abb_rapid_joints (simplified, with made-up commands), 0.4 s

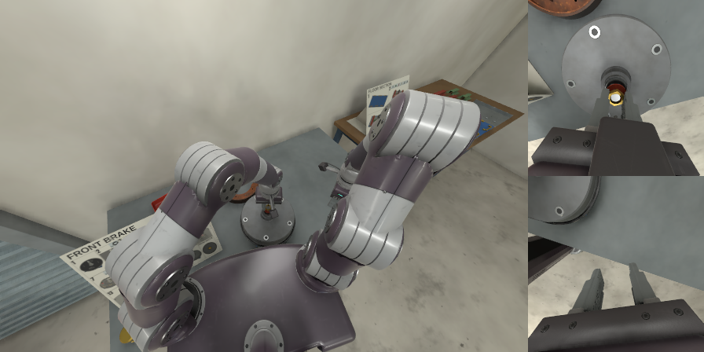R joints 40 4 19 129 0 28 95, 261 -362 245, 0 0 -100, 71 -71 0, 42. L joints -50 26 27 92 -1 34 35, 325 -118 183, 2 0 -100, -27 -96 0, 23. Torso joints 837. Base. Camera 12 -21 844, 57 -14 -81, -25 -97 0
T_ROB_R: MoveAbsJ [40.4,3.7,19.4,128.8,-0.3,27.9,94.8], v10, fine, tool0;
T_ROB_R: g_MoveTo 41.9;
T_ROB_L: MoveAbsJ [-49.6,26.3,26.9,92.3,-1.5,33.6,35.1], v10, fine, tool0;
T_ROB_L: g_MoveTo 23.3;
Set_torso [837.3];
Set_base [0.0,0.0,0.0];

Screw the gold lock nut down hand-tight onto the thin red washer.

T_ROB_R: MoveAbsJ [40.4,3.9,19.3,128.6,-0.2,28.0,94.8], v10, fine, tool0;
T_ROB_L: MoveAbsJ [-49.4,27.3,27.3,91.9,-1.4,32.6,34.9], v20, fine, tool0;
T_ROB_L: g_MoveTo 9.3;
